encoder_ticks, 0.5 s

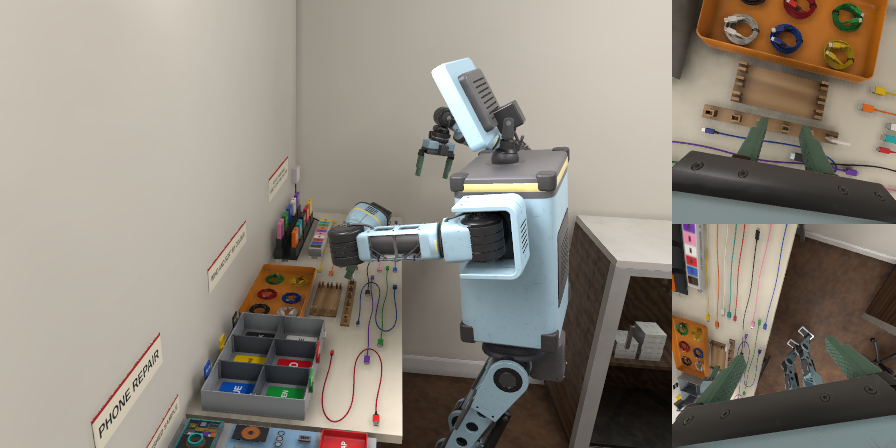R joints 92 84 -55 113 -75 107 -107, 345 -432 341, 9 15 -99, -63 -76 -17, 110. L joints 87 12 -93 98 -124 94 -73, 456 16 106, 35 15 -93, 35 -93 -1, 44. Torso joints 508. Base. Camera -210 1465 872, 42 -84 -35, -89 -45 3
3097,2999,1423,3331,1197,3260,827,110,3037,2181,993,3159,634,3117,1221,44,508,0,0,2048

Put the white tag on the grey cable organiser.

3098,2999,1423,3332,1198,3260,828,110,3039,1966,990,2867,639,3070,1158,42,508,0,0,2048
